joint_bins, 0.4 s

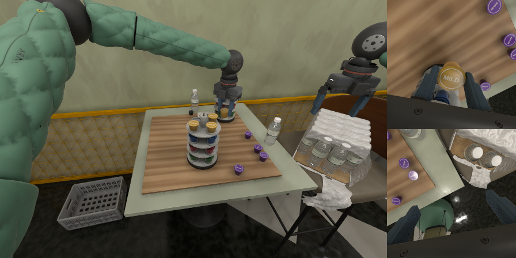R joints 101 67 -83 114 -80 104 -132, 669 -399 301, 0 0 -100, 0 -100 0, 110. L joints 118 19 -117 95 115 -72 34, 780 -47 216, 1 0 -100, -54 -84 0, 42. Torso joints 541. Base. Camera 149 8 566, 80 11 -59, 14 -99 0

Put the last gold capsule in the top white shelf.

128 128 128 128 128 128 128 255 147 148 119 147 137 126 175 87 128 128 128 128
